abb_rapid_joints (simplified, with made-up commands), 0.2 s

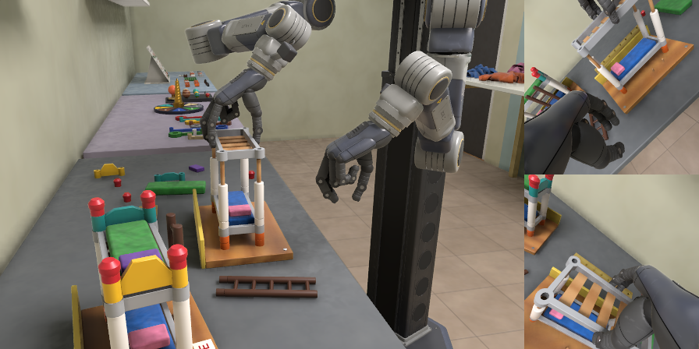R joints 6 76 -86 96 41 -107 106, 465 10 208, 0 1 -100, 91 -41 -1, 71, tips 15 6 125, 24 92 126, 6 92 125, -10 42 56, -22 42 51. L joints 36 0 -13 124 32 -101 -48, 364 219 132, 0 0 -100, -81 59 0, 25, tips 15 -27 124, 23 -67 126, 7 -67 125, -10 -40 66, -21 -39 59. Torso joints 579. Base. Camera 929 761 426, -55 -78 -32, -82 58 -1
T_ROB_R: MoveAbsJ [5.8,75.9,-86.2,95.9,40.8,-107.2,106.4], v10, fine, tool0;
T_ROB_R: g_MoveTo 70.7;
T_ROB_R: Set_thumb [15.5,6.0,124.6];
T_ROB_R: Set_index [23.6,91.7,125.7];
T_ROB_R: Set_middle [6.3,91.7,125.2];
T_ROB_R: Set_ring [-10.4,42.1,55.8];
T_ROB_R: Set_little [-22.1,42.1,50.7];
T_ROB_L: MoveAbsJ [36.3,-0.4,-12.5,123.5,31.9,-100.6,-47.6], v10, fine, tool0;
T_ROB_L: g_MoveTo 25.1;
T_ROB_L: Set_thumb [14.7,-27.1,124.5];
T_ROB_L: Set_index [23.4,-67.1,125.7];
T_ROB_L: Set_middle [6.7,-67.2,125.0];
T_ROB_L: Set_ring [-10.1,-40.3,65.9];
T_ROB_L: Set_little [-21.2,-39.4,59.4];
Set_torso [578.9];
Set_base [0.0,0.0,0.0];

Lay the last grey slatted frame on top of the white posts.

T_ROB_R: MoveAbsJ [6.1,75.0,-86.9,95.8,40.1,-106.6,106.6], v40, fine, tool0;
T_ROB_R: g_MoveTo 56.1;
T_ROB_R: Set_thumb [16.1,25.7,123.5];
T_ROB_R: Set_index [22.8,81.8,126.3];
T_ROB_R: Set_middle [6.2,81.8,124.7];
T_ROB_R: Set_ring [-10.2,41.9,55.9];
T_ROB_R: Set_little [-21.6,41.6,50.7];
T_ROB_L: g_MoveTo 25.3;
T_ROB_L: Set_thumb [14.8,-26.6,124.5];
T_ROB_L: Set_index [23.9,-67.6,125.8];
T_ROB_L: Set_ring [-10.1,-40.3,65.7];
T_ROB_L: Set_little [-20.9,-39.5,59.4];
Set_base [0.1,0.0,0.0];
